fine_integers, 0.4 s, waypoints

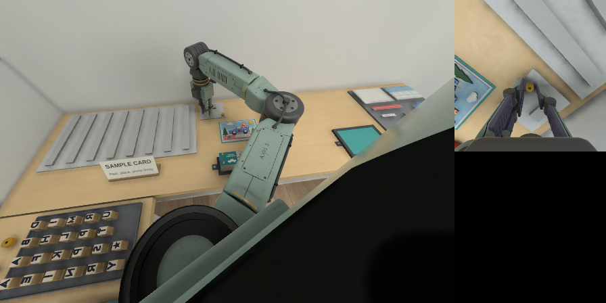R 748 -267 834, 0 0 -100, 95 31 0, 24. Base. Head -33 55. Camera 216 -39 1324, 47 -31 -82, -55 -83 0
74827,-26651,83433,-18421,-25398,39,2397,0,0,0,-5827,9676

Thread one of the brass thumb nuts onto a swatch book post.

74791,-26722,82615,-18429,-25397,41,2398,17,-5,1,-5824,9675
